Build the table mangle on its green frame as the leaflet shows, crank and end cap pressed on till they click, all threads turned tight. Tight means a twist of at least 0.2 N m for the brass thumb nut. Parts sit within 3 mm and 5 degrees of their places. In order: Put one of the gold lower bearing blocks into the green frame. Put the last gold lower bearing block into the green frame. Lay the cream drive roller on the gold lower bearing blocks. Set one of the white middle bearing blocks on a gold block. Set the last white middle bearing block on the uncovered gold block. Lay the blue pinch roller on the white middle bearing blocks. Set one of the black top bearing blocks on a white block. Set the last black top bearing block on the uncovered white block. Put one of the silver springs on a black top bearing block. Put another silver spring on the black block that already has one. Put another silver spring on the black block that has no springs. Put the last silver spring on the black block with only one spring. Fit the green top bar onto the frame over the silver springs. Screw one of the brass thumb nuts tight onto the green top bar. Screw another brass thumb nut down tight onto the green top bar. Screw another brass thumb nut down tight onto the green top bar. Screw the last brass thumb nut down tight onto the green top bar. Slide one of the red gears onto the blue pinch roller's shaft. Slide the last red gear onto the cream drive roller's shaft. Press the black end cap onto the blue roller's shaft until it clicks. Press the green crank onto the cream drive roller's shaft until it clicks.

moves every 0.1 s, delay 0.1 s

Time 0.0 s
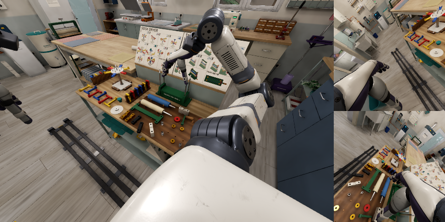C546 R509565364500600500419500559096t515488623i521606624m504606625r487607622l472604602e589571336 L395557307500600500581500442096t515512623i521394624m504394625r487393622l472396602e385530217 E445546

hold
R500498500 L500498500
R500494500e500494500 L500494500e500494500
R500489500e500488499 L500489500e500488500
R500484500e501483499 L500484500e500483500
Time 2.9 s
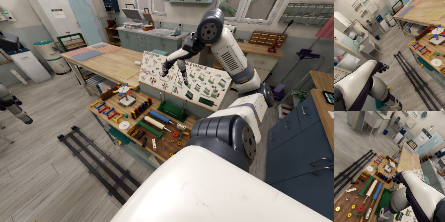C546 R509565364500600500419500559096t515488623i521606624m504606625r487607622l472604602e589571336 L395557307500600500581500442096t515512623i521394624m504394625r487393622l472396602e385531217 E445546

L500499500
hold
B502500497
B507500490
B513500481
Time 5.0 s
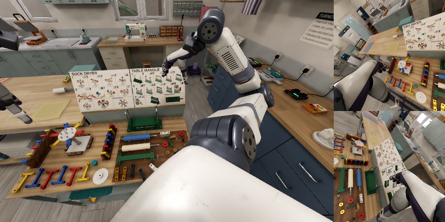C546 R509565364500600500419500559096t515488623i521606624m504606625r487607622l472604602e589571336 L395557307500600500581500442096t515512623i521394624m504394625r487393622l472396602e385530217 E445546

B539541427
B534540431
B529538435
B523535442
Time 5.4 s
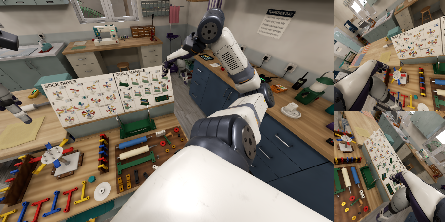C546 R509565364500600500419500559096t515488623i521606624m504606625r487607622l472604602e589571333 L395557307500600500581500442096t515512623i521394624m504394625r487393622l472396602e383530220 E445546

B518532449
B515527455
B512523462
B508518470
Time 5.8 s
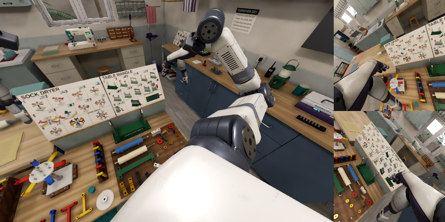C546 R509565364500600500419500559096t515488623i521606624m504606625r487607622l472604602e589571336 L395557307500600500581500442096t515512623i521394624m504394625r487393622l472396602e385530218 E445546

B506513478
B503508487
hold
hold
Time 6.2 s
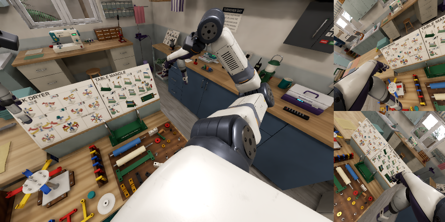C546 R509565364500600500419500559096t515488623i521606624m504606625r487607622l472604602e589571336 L395557307500600500581500442096t515512623i521394624m504394625r487393622l472396602e385530217 E445546

hold
hold
hold
hold
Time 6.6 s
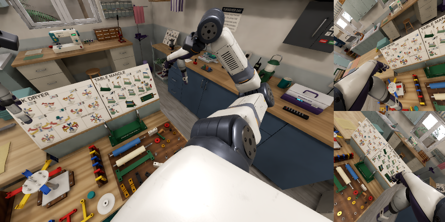C546 R509565364500600500419500559096t515488623i521606624m504606625r487607622l472604602e588571336 L395557307500600500581500442096t515512623i521394624m504394625r487393622l472396602e385530217 E445546

hold
hold
hold
hold
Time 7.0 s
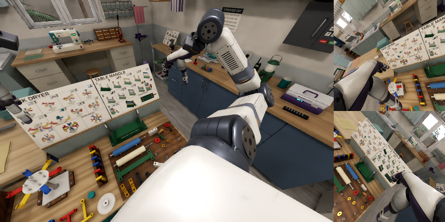C546 R509565364500600500419500559096t515488623i521606624m504606625r487607622l472604602e589571336 L395557307500600500581500442096t515512623i521394624m504394625r487393622l472396602e385530218 E445546

hold
E510506
E532521
E555536
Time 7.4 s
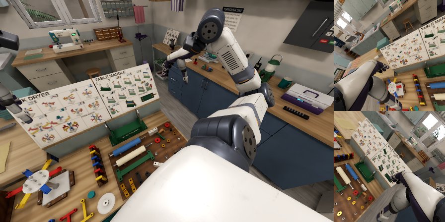C547 R512565364500600500420500560096t515488623i521606624m504606625r487607622l472604602e591571334 L397557309500600500580500440096t515512623i521394624m504394625r487393622l472396602e385530220 E446547

E564542
E551534
hold
hold
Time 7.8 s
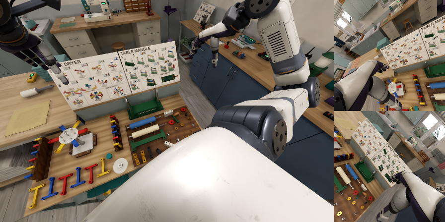C556 R543562359500600500437500577096t515488623i521606624m504606625r487607622l472604602e612568312 L418554333500600500563500423096t515512623i521394624m504394625r487393622l472396602e385527249 E460556

hold
hold
hold
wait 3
Re497503503
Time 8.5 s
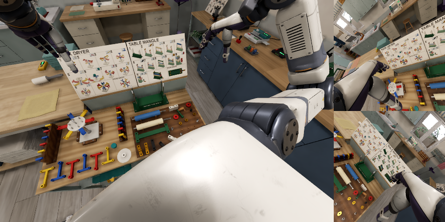C557 R546561358500600500439500579096t515488623i521606624m504606625r487607622l472604602e614568309 L421553335500600500562500421096t515512623i521394624m504394625r487393622l472396602e386527252 E461557

Re494508507
Re493511508
Re493511508
Re492510508
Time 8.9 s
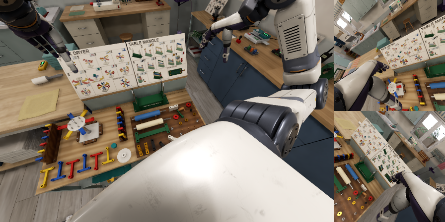C557 R546561358500600500439500579096t515488623i521606624m504606625r487607622l472604602e612571311 L421553335500600500562500421096t515512623i521394624m504394625r487393622l472396602e386527252 E461557

Re491510509
Re491510509
R496505500
R488514500499501502500
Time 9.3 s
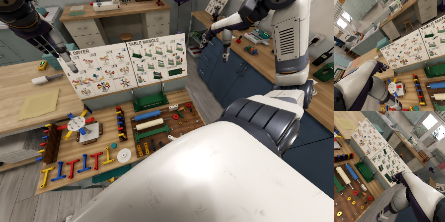C557 R546562359500600500439500579096t515488623i521606624m504606625r487607622l472604602e609575315 L421554335500600500562500421096t515512623i521394624m504394625r487393622l472396602e386527252 E461557

R480525499498503503500
R472534498498504505500
R467539498497504505500
R465542498497504506500
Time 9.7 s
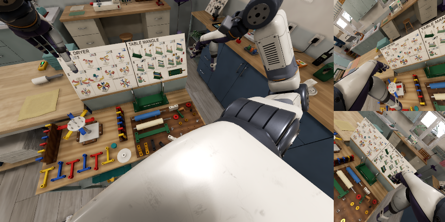C557 R534575358494600497442499582096t515488623i521606624m504606625r487607622l472604602e609580312 L421553336500600500562500421096t515512623i521394624m504394625r487393622l472396602e386527253 E461557

R465543497497504506500
R466542496498504506500
R466541496498504506500
R465542496498504506500
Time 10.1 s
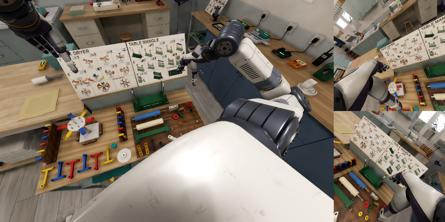C557 R521591357487599494447498585096t515488623i521606624m504606625r487607622l472604602e609582310 L421553335500600500562500421096t515512623i521394624m504394625r487393622l472396602e386527252 E461557

R465542495497504506500
R466542494497504506500
R466542492498504506500e491503512
R467542490498504506500e486515510
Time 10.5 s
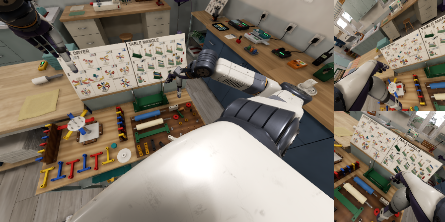C557 R506608355479597490452498588096t515488623i521606624m504606625r487607622l472604602e608580314 L421553335500600500562500421096t515512623i521394624m504394625r487393622l472396602e386527252 E461557

R467541488497504506500e480531504
R468540486497504506500e476544495
R468540483498504506500
R468541482498504506500
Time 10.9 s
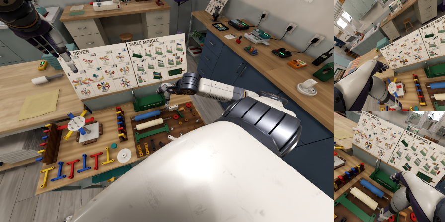C557 R492626349470595488457498590096t515488623i521606624m504606625r487607622l472604602e600591315 L421553335500600500562500421096t515512623i521394624m504394625r487393622l472396602e386527252 E461557

R468540481497504505500
R469540481497504505500
R469541480498504506500
R469541480498504506500
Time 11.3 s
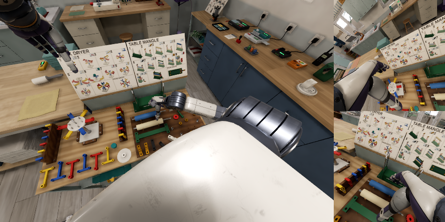C557 R478643341462591486462498593096t515488623i521606624m504606625r487607622l472604602e588611306 L421553335500600500562500421096t515512623i521394624m504394625r487393622l472396602e386527252 E461557

R470540480497504505500
R470540479497504505500
R473539476498504505500e477520468
R479539471498504505500
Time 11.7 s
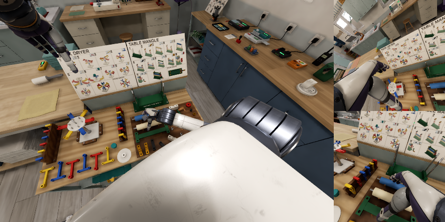C557 R464662331453587485468499595096t515488623i521606624m504606625r487607622l472604602e574626290 L421553335500600500562500421096t515512623i521394624m504394625r487393622l472396602e386527252 E461557

R488537464498503504500
R499531458
R507526453500501501500
R513523453
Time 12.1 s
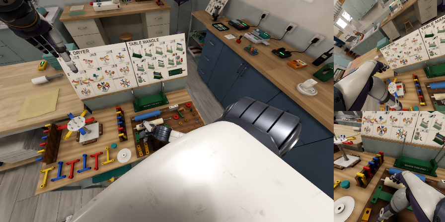C557 R461675314450585485471500596096t515488623i521606624m504606625r487607622l472604602e572628271 L421553335500600500562500421096t515512623i521394624m504394625r487393622l472396602e386527252 E461557

R514520457
R511515467e509493472
R506509479e506495484
R503504491499500500500e503497493
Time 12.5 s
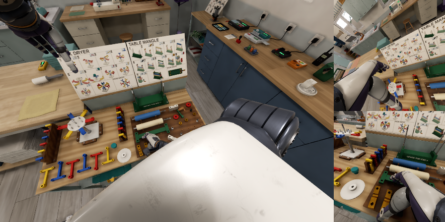C557 R466682300449585485471499596096t515488623i521606624m504606625r487607622l472604602e575626258 L421553336500600500562500421096t515512623i521394624m504394625r487393622l472396602e386527253 E461557

hold
hold
hold
Rm500499500
Ri498500500m500488501r500494501l500499501
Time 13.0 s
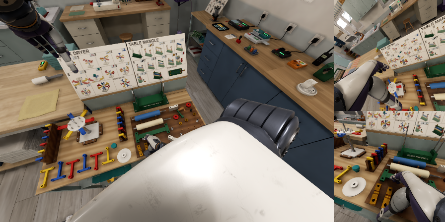C557 R466682299449585485471500596096t515488623i521606624m504606625r487607622l472604602e575625257 L421554335500600500562500421096t515512623i521394624m504394625r487393622l472396602e386527252 E461557

Ri496500500m500457488r500467498l502482507
Ri495500500m502442464r502438474l505451500
Ri496500500m502455454r502444453l507437474
Rm502479464r503467451l505455455
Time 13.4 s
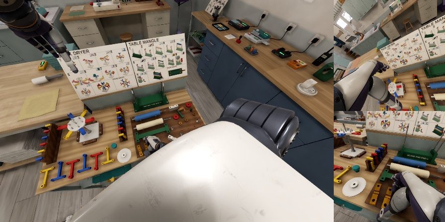C557 R466682299449585485471500596074t515488623i516605624m505549594r488547599l476556603e575625257 L421554335500600500562500421096t515512623i521394624m504394625r487393622l472396602e386527252 E461557

Rr502492471l503482458
Rm500498493
Rm500499496l501500496
R500505501t500505501i500493501r500501496l501501497
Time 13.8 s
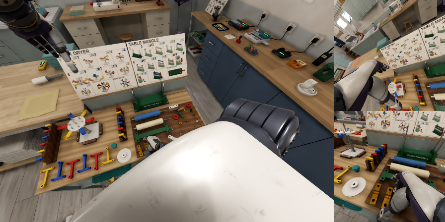C557 R466682299449585485471500596072t515488623i515605624m506544576r490539570l479538562e575625257 L421553335500600500562500421096t515512623i521394624m504394625r487393622l472396602e386527252 E461557

R501514502
R502520502t500505501
R501521501t500504500
R500516501
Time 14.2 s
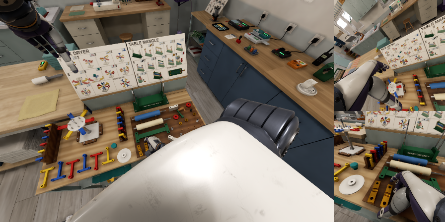C557 R466689300449585485471500596062t515494624i515598625m506543575r490540567l479539559e573626257 L421553335500600500562500421096t515512623i521394624m504394625r487393622l472396602e386527252 E461557

R500508501
hold
hold
Rt500507500i500493500
hold
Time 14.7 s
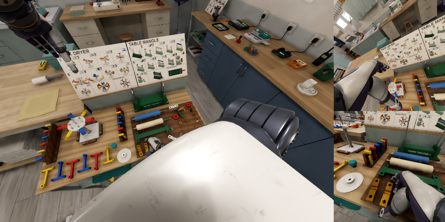C557 R466691300449585485471500596058t515497624i515597625m506543575r490540567l479539559e573626257 L421553335500600500562500421096t515512623i521394624m504394625r487393622l472396602e386527252 E461557

Rt500507500i500493500
Rt500506500i500493500
Rt500502500i500492500
Rt500505501i500494501m500500499r500500499
Rt500511501i500490501m500500497r500500497l500500498
Rt500518500i500485500
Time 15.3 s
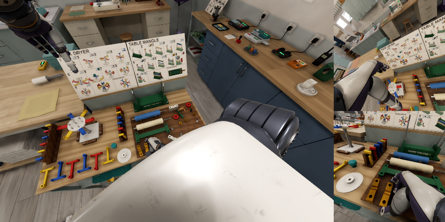C557 R466691300449585485471500596049t515502624i515589625m506543574r490540566l479539559e573626257 L421554335500600500562500421096t515512623i521394624m504394625r487393622l472396602e386527252 E461557

R500499500t501519500i501484500m500500497r500500497l500500497
R500490500m501500497r500500497
R500479501t501517500m501500497r500500497l501500498
R499469507m500500497r500500497l501501498
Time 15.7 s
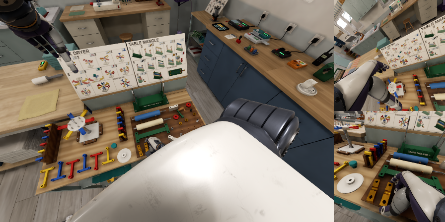C557 R467688300449585485471500596048t515504624i515589625m506544570r490540562l479539556e573626257 L421554335500600500562500421096t515512623i521394624m504394625r487393622l472396602e386527252 E461557

R498464515m500500497r500500497l501501498e508500521
R495465527e503503532
R492470538m500500497r500501497l500500498e498504540
R491473544e494503544
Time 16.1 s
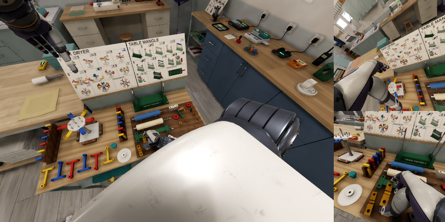C557 R465673311449585485471500596048t515504624i515589625m506544567r491540559l479540554e575627269 L421553336500600500562500421096t515512623i521394624m504394625r487393622l472396602e386527253 E461557

R492473546m500500497l500500498
R492473546
R492472545m500501498r499501499l500501499
R492473545
